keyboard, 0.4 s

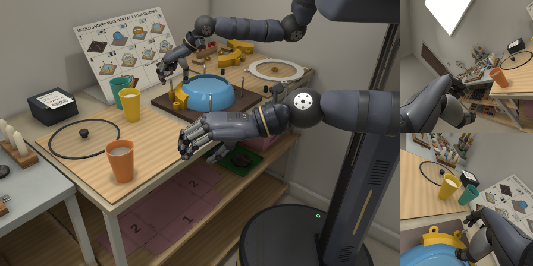R -98 499 1074, -5 100 1, -100 -5 -4, 58, tips 15 9 125, 23 83 126, 6 82 126, -10 41 66, -21 39 59. L -3 403 518, -50 87 1, 86 50 -2, 44, tips 15 -18 124, 21 -76 125, 4 -77 125, -12 -77 121, -27 -78 109. Base. Camera 1396, 0 56 83, 100 1 0

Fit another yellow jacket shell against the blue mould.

R> d1 r21 w2 thumb 0 -2 -1 index 1 3 0 middle 0 4 0 ring 0 -1 1
